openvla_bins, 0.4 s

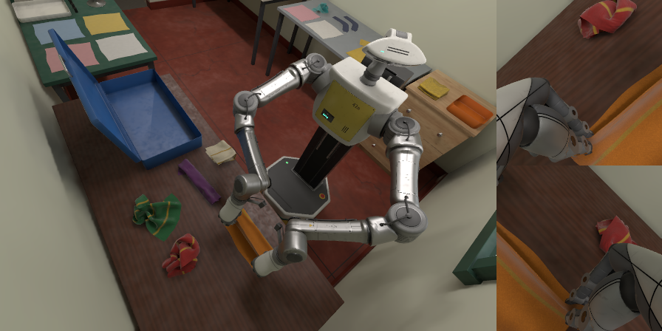R -65 232 956, 2 39 92, -69 67 -27, 0, tips 16 37 135, 26 51 135, 7 52 135, -11 47 60. L 55 385 880, 5 44 90, 88 -44 16, 0, tips 17 -44 136, 26 -54 136, 8 -54 137, -11 -46 61. Base. Camera 1776, 14 -53 -84

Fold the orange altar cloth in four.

120 141 140 140 142 125 1 128 129 127 128 128 128 128 127 128 128 128 128 120 141 140 137 140 118 0 128 128 127 128 128 128 128 128 128 128 128 128 128 128 128
